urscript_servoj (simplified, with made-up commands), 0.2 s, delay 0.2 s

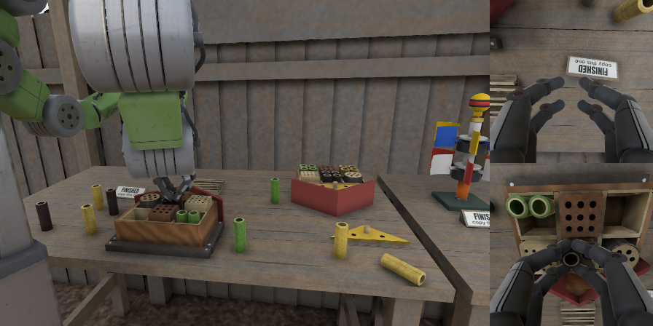R joints -45 -35 63 79 129 137 60, 306 26 110, 0 0 -100, -40 92 0, 0, tips 19 -7 146, 18 8 146, -18 8 146, -18 -9 146. L joints 18 -29 68 66 49 -134 -35, 422 308 118, 0 0 -100, -40 92 0, 18, tips 19 17 147, 18 -17 146, -18 -17 146, -18 17 146. Torso joints 791. Base. Camera -198 -526 404, 80 53 -29, 55 -84 -2
right: servoj([-0.7805, -0.6070, 1.0963, 1.3775, 2.2443, 2.3829, 1.0396])
right: rq_move(255)
right: set_thumb([0.019, -0.007, 0.146])
right: set_index([0.018, 0.008, 0.146])
right: set_middle([-0.018, 0.008, 0.146])
right: set_ring([-0.018, -0.009, 0.146])
left: servoj([0.3112, -0.4994, 1.1890, 1.1538, 0.8635, -2.3349, -0.6049])
left: rq_move(218)
left: set_thumb([0.019, 0.017, 0.147])
left: set_index([0.018, -0.017, 0.146])
left: set_middle([-0.018, -0.017, 0.146])
left: set_ring([-0.018, 0.017, 0.146])
set_torso([0.791])
set_base([0.000, 0.000, 0.0000])

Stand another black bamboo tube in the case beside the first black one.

right: servoj([-0.7823, -0.5940, 1.0525, 1.3879, 2.2751, 2.3390, 1.0717])
right: rq_move(230)
right: set_thumb([0.019, -0.015, 0.146])
right: set_index([0.018, 0.015, 0.146])
right: set_middle([-0.018, 0.015, 0.146])
right: set_ring([-0.018, -0.015, 0.146])
left: rq_move(217)
left: set_thumb([0.019, 0.016, 0.147])
left: set_middle([-0.018, -0.018, 0.146])
left: set_ring([-0.018, 0.018, 0.146])
